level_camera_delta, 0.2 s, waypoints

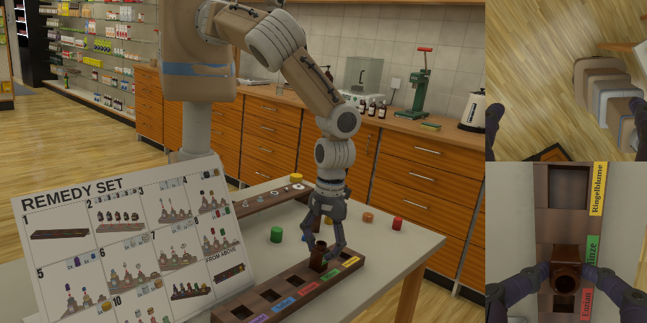R 209 476 782, 1 100 1, 68 0 -73, 26, tips 0 -22 145, 0 20 145. L 124 129 1720, 0 100 0, 23 0 -97, 126, tips 0 75 146, 0 -74 147. Base. Camera 547, 2 33 94, 100 -6 0

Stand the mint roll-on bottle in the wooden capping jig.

R500509500499499501486t500518493i500474489 L500500501500500500500 B500500500
